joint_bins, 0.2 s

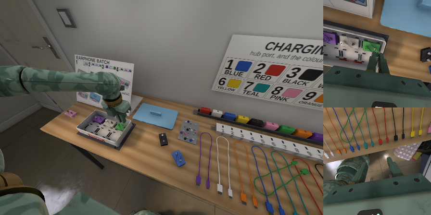R joints 121 107 -96 135 139 -126 73, 304 -439 931, 1 0 -100, 0 -100 0, 56. L joints 119 68 -117 120 114 -90 78, 442 321 845, 1 0 -100, 0 -100 0, 8. Torso joints 224. Base. Camera 193 28 1260, 67 24 -70, 34 -94 0

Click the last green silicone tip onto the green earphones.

128 128 128 128 128 128 128 130 128 132 128 129 127 128 126 14 128 128 128 128
